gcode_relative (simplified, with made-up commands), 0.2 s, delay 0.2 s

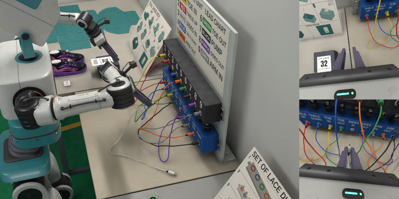R 531 -3 974, 63 -2 -77, -2 -100 0, 13. L 463 361 1021, 50 -1 -86, -2 -100 0, 26. Base. Camera 144 -1413 2047, 22 78 -58, 96 -28 -2

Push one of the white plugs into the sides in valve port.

T1 G91 G1 X33.3 Y-1.1 Z-7.1 A0.0 B0.0 C0.0 S0.3
